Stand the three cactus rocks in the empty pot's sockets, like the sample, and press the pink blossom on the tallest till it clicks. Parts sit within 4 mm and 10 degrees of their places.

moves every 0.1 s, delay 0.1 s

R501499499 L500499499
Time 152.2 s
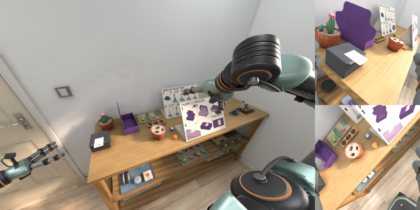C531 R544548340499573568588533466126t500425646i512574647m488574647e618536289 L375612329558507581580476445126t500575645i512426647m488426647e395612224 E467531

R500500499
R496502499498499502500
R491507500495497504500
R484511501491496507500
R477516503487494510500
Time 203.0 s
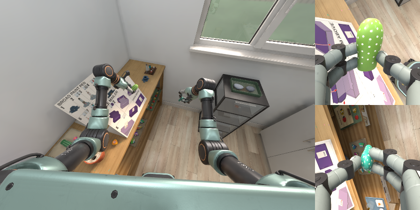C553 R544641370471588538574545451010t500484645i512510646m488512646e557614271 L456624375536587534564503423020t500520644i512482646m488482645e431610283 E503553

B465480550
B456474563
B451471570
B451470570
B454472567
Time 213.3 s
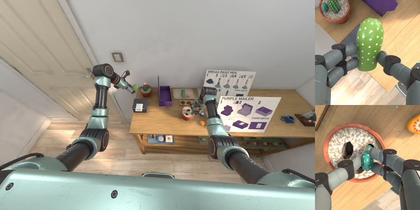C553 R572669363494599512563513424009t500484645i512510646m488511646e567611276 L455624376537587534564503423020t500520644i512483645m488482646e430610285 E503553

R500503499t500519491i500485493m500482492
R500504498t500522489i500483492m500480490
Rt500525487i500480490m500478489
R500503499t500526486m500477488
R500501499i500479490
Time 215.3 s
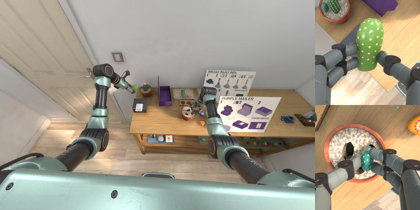C553 R572669364493599512563513424009t500484645i512510646m488511646e568611277 L455624376537587534564503423020t500520644i512483645m488482646e431610285 E503553

R503499497
hold
Rt500524488i500482491m500479489
R500498498t500518492i500486493m500483492
R500500498
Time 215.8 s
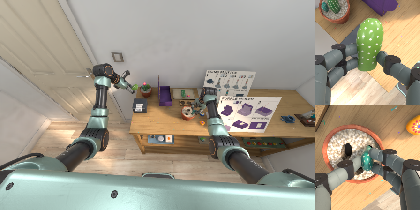C553 R573669363494599512563513424009t500484645i512510646m488511646e568611276 L455624376537587534564503423020t500520644i512483645m488482646e430610285 E503553

R499501498i500486494
R499503498
Rt500521490i500484492m500481491
R500503499t500524489i500482492m500479490
Rt500526486i500480490m500477488
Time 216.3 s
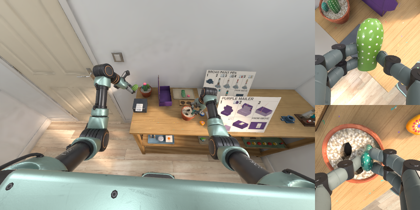C553 R573669363494599512563514424009t500484645i512510646m488511646e568611277 L456624376537587534564503423020t500520644i512483645m488482646e431610286 E503553

R500504499
hold
Rt500526487
R500503499
R500503498
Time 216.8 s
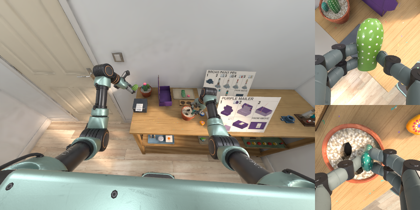C553 R572669363494599512563513424009t500485644i512510645m488511646e568611277 L456624376537587534564503423020t500520644i512483645m488482646e431610286 E503553

R500503498500500500500
R500503499
hold
R499501498
R498501498500500500500
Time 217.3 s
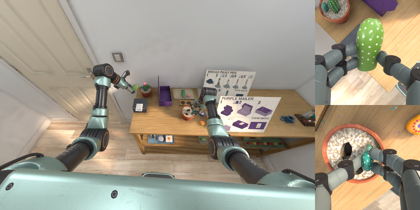C553 R572669363494599513563513424009t500485644i512510645m488511646e568611276 L456624376537587534564503423020t500520644i512483645m488482646e431610286 E503553

R498501499
R498499500 Lt500475489i500524488m500518493
R497500500
R497500499
R498499500t500523489i500482492m500479490
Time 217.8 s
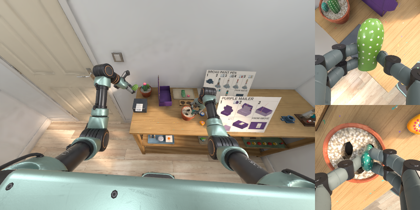C553 R571669363495599512563513423009t500485645i512510645m488511646e567611276 L455624376537587534564503423020t500521645i512483645m488483645e430610285 E503553

Rt500526487i500480491m500477488
R498501501
R497502500i500480490
hold
R499502499
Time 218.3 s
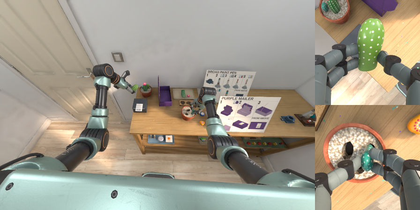C553 R571669364495599512563513423009t500484645i512510645m488511646e566611277 L455624376537587534564503423020t500521645i512484645m488483645e430610286 E503553

R500503500
hold
R499504499
R499503499
hold
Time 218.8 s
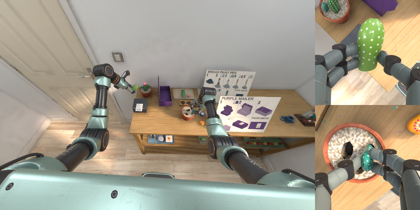C553 R572669364495599513563513423009t500484645i512510645m488511646e567611277 L455624376537587534564503423020t500521645i512484645m488483645e431610286 E503553

R499501501
Lt500473488i500522490m500516494
R500502499
hold
hold
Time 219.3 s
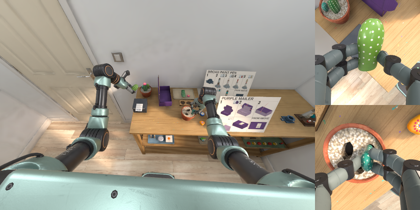C553 R572669363494599512563513423009t500484645i512510645m488511646e567611277 L455624376537587534564503423020t500521645i512484645m488483645e431610286 E503553

hold
R500501500
R500500502
hold
R500500502
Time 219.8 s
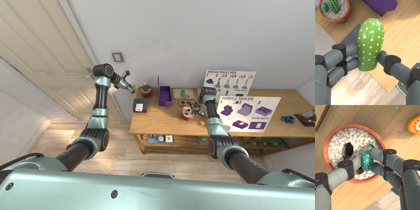C553 R572669364494599512563513423009t500484645i512510645m488511646e567611277 L455624376537587534564503423020t500521645i512484645m488483645e431610286 E503553

R500499501
R500500499
R500501498t500524488i500483492m500479490
R500502498t500525487i500482492m500478489
Rt500526486i500481491m500477488
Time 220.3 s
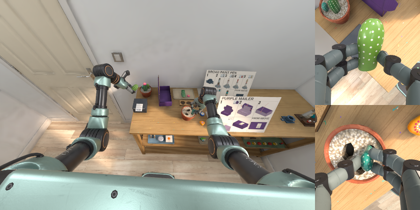C553 R572669364494599512563513424009t500484645i512510645m488511646e567611277 L455624376537587534564503423020t500521645i512484645m488483645e431610285 E503553

hold
R501502499
R502501499
hold
R502500499
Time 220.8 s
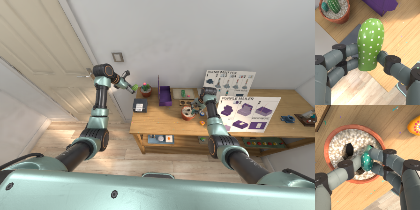C553 R572669364494599513563514424009t500484645i512510646m488511646e568611277 L455624376537587534564503423020t500521645i512484645m488483645e431610285 E503553

R503499498
R503500497
R502499497t500524488i500482492m500479490
R501499496t500519491i500486494m500482492
R500500497t500518492m500483492
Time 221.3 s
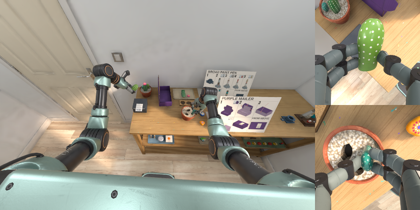C553 R573669363494599513563514424009t500485644i512510646m488511646e568611276 L455624376537587534564503423020t500521645i512484645m488483645e431610285 E503553

R499501498i500486494
R499502499
R500502499t500521491i500484493m500480491
R500503499t500523488i500482491m500478489
R500502499t500526487i500480490m500476488
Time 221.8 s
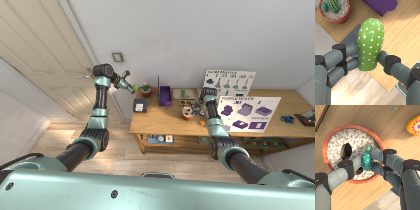C553 R573669363494599513563514424009t500485645i512510646m488511646e568611276 L456624376537587534564503423020t500521645i512484645m488483645e431610286 E503553

R500501498 Lt500473486
hold
hold
R500502498
R500503498
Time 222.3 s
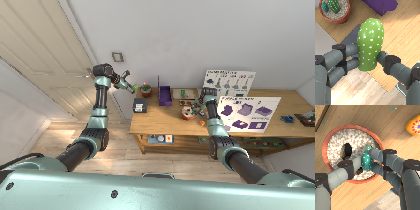C553 R573669363494599513563514424009t500485644i512510646m488511646e568611276 L455624376537587534564503423020t500520645i512483645m488483645e431610285 E503553

hold
hold
R500502498
R499502498
hold
hold
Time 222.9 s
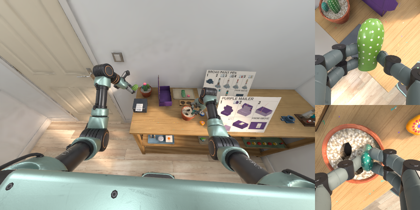C553 R572669363494599513563514424009t500485644i512510646m488511646e567612276 L455624376537587534564503423020t500520645i512483645m488483645e431610285 E503553

R500503498
hold
R499502498
R498501498
R499501498
R500502498 Lt500473487i500521491
R500503498
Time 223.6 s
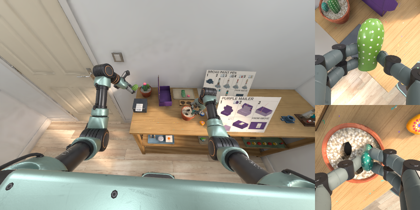C553 R572669363494599513563514424009t500485644i512510646m488511646e567612276 L455624376537587534564503423020t500520645i512483645m488483645e431610285 E503553

hold
R501504498
R501503498
R501502498
hold
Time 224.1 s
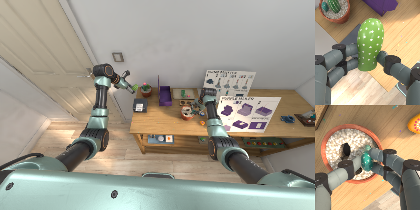C553 R572669363494599513563514424009t500485644i512510646m488511646e567612276 L456624376537587534564503423020t500520645i512483645m488483645e431610286 E503553

hold
R501503498
hold
hold
R501501499
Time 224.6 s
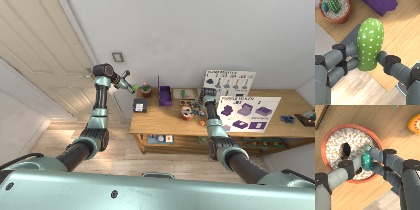C553 R572669363494599513563514424009t500485644i512510646m488511646e567612276 L456624376537587534564503423020t500520645i512483645m488483645e431610286 E503553

hold
R502502499
hold
R501503498
hold
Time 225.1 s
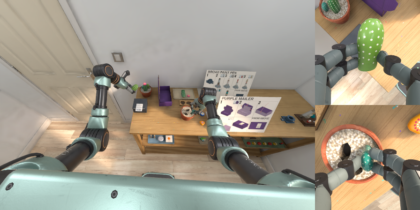C553 R572669363494599513563514424009t500485644i512510646m488511646e567612276 L456624376537587534564503423020t500520645i512483645m488483645e431610286 E503553

hold
R501501500
R500501501
hold
R501500501
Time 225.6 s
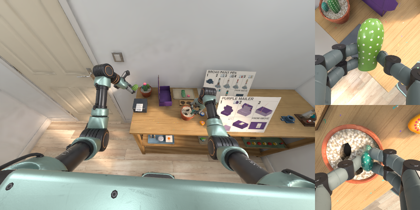C553 R571669363494599513563514424009t500485644i512510646m488511646e567611276 L455624376537587534564503423020t500520645i512483645m488483645e431610286 E503553

hold
R500500501
R500499502
hold
R502499501
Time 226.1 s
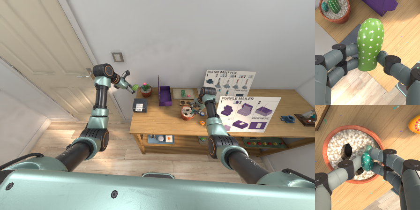C553 R571669364494599512563513423009t500485644i512510646m488511646e567611277 L455624376537587534564503423020t500520645i512483645m488483645e431610286 E503553

R502499501
R501500500
R500501499
R501502498
Rt500525487m500476487
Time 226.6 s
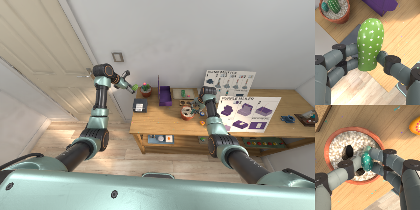C553 R572669364494599512563513424009t500485644i512510646m488511646e567610277 L456624376537587534564503423020t500520645i512483645m488483645e431610285 E503553

R501502498
R502502498
R503500498
R504501499
R503500499
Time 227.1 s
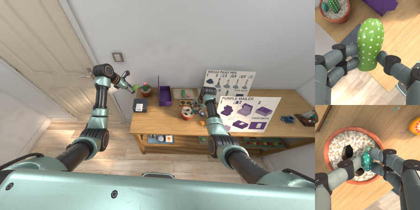C553 R572669364494599513563514424009t500485644i512510646m488511646e568610277 L456624376537587534564503423020t500520645i512483645m488483645e431610285 E503553

R503499498
R503500497
R504499498
hold
R502500498
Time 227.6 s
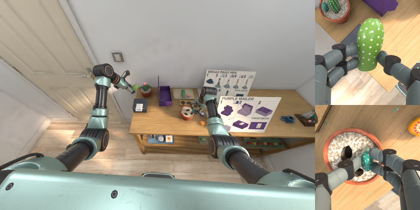C553 R573669364494599513563514424009t500485644i512510646m488511646e568611277 L456624376537587534564503423020t500520645i512483645m488483645e431610285 E503553

R501501497
R501502498
hold
R501503498
R502502498
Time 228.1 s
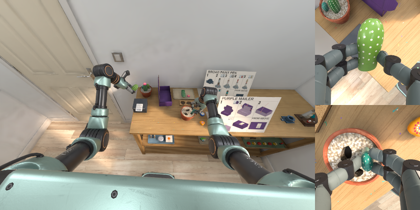C553 R573669364494599513563514424009t500485644i512510646m488511646e568611277 L456624376537587534564503423020t500520645i512483645m488483645e431610285 E503553

R503501498
R503501497
R502500497
R502499496
R503500496
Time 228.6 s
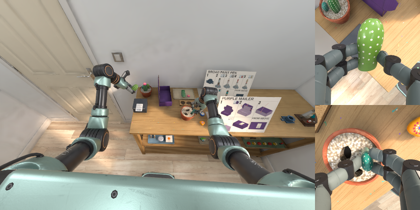C553 R573669364494599513563514424009t500485644i512510646m488511646e568611276 L456624376537587534564503423020t500520645i512483645m488483645e431610285 E503553

R502499496
hold
R501500497
R501501498
R501502498
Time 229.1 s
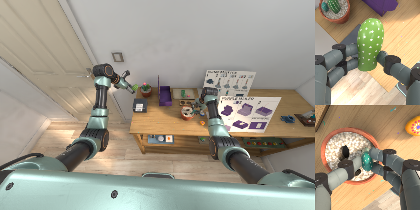C553 R573669363494599513563514424009t500485644i512510646m488511646e568611276 L456624376537587534564503423020t500520645i512483645m488483645e431610285 E503553

R501502498
R501502499
R501503499 Lt500472486
R501503499
R500502499
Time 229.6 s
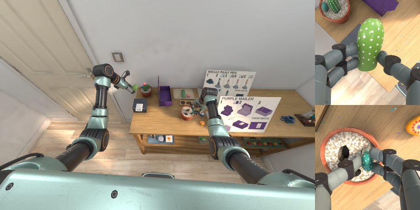C553 R573670363494599513563514424009t500485644i512510646m488511646e568611276 L456624376537587534564503423020t500520645i512483645m488483645e431610285 E503553

R501501499500500500500
R501502498500500501500
R501502498500500502500
R501501498500500502500
R501501499500500502500
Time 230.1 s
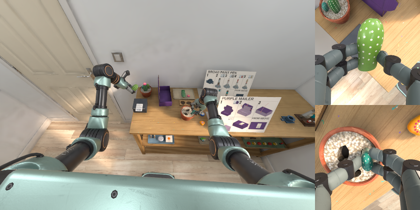C553 R573671363491599513563515424009t500485644i512510646m488511646e569611276 L456624376537587534564503423020t500520645i512483645m488483645e431610285 E503553

hold
R500501499501500501500
R500501498501500501500
R501501498t500522489i500482491m500477488
R501501499500500501500t500517493i500486493m500482491
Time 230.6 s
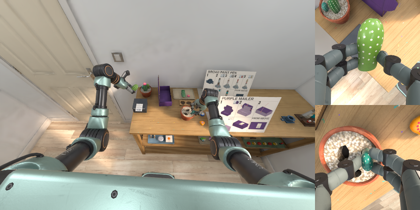C553 R572672363489598513562517424009t500485644i512510646m488511646e570611275 L455624376537587534564503423020t500520645i512483645m488483645e431610285 E503553

R500502499500500501500
R500502499t500520492i500484493m500480490
R500501498501500501500t500523489i500482492m500478489
R501501498t500521491i500485493m500480490 Li500520492
R501501498500500501500t500520491i500486493m500481490
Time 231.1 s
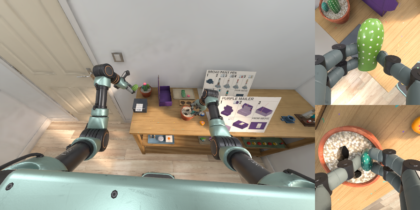C553 R572673363487598514562519424009t500484645i512509646m488511646e570611275 L455624376537587534564503423020t500520645i512483645m488483645e431610285 E503553

R500502498m500482491
R500502499500500501500t500522489i500484492m500480489
R500502499t500525487i500482491m500478488
Rt500526487i500481491m500477488
R500502498
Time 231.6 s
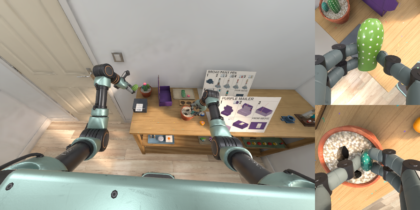C553 R572673363486598514562520424009t500484645i512509646m488510645e570611276 L455624376537587534564503423020t500520645i512483645m488483645e431610285 E503553

R500502498501500501500
R500503498
hold
R500503498
R500504498
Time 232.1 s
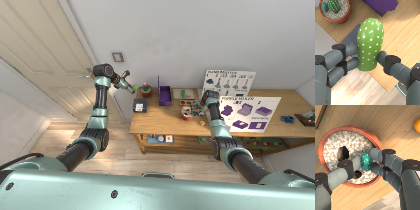C553 R572674363485598515562521424009t500484645i512509646m488510645e571611275 L456624376537587534564503423020t500520645i512483645m488483645e431610286 E503553

hold
R501499499
hold
hold
hold
hold
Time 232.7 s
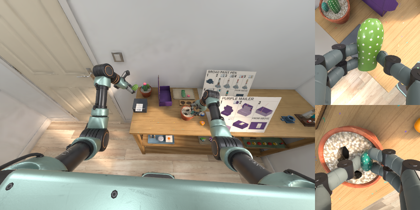C553 R572674363485598515562521424009t500484645i512509646m488510645e571611275 L456624376537587534564503423020t500520645i512483645m488483645e431610285 E503553

R500499499500500499500
R499499499499501497500
R498499499498502494500i500482491m500478489
R497499500498502493500t500520491i500487494m500482492
R496499500497502492500t500519492i500488495m500484493
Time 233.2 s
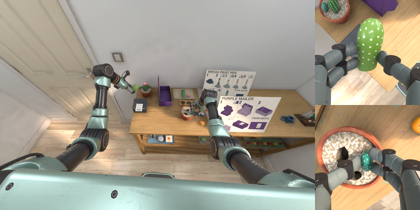C553 R572674363492599512561515422009t500484645i512509646m488511646e568611276 L455624376537587534564503423020t500520645i512483645m488483645e430610285 E503553

R496499499497502492500m500483492
R496499499497502493500
R497500499
R499500499499501498500
R500501499
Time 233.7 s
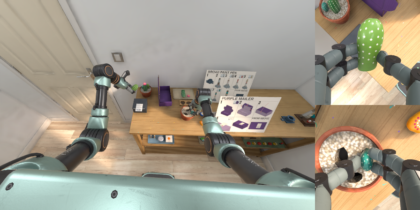C553 R571674363502600508560506420009t500484645i512509646m488511646e563610279 L456624376537587534564503423020t500520645i512483645m488483645e431610285 E503553

R500501499
Rt500520491i500487494
Rt500523489i500485492m500480490
Rt500525487i500482491m500478489
Rt500527486i500481491m500477488
R501501498t500518492i500488495m500485493
Rt500504499i500497499m500496499
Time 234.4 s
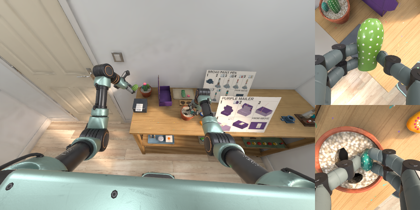C553 R570674364502600508560505420009t500484645i512509646m488511646e563609279 L455624376537587534564503423020t500520645i512483645m488483645e431610285 E503553

Rt500499500i500501500m500501500
Rt500498500i500502500m500502500
Rt500497500i500504500m500504500
Rt500496500i500507500m500506500
Rt500496500i500508500m500507500
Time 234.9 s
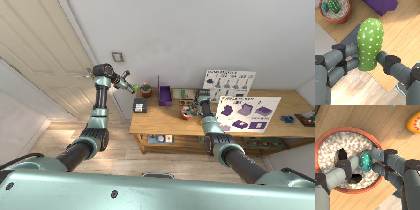C553 R571675363502600508560505420017t500480646i512513646m488515646e563609279 L455624376537587534564503423020t500520645i512483645m488483645e430610285 E503553

Rt500498500
R500496498t500501500i500504501 L500499498
R500488499 L503502498500502500500
R498479499501499501500t500499500i500504501m500503501 L506505498500504499500
R493473499502495502500 L510508497500506499500
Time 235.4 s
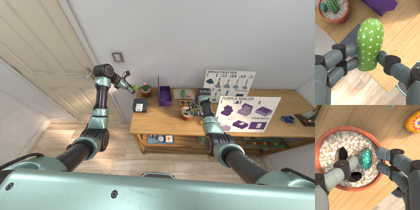C553 R570671363501600509560506420025t500479646i512520647m488520646e563610278 L457625376538587533562503422020t500520645i512483645m488483645e431610285 E503553

R486474498502491505500i500503500 L513511496500507498500
R479480498503487507500m500501500 L517514495500509498500
R476486499504484509500t500499500 L520517495500511497500
R475490498504483510500 L521518495500512497500
R475491498504483510500 L521519495500513497500
